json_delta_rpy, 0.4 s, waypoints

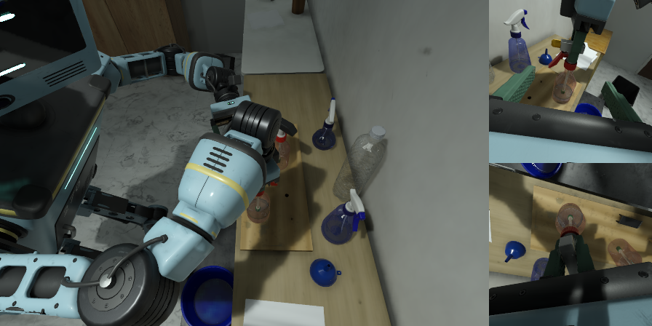R 569 -9 189, 1 2 -100, -46 89 1, 16. L 530 107 212, 34 -91 -26, -94 -35 0, 104. Base. Camera 572 -330 720, -6 58 -81, 100 3 -5

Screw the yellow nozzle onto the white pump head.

{"right": {"position": {"x": -0.3, "y": 2.4, "z": -3.0}, "rotation": {"roll": -0.4, "pitch": 0.1, "yaw": 0.1}, "grip": 0.00}, "left": {"position": {"x": 0.2, "y": 0.0, "z": -0.1}}, "base": {"forward": 0.0, "left": 0.1, "turn_left": 0.0}}
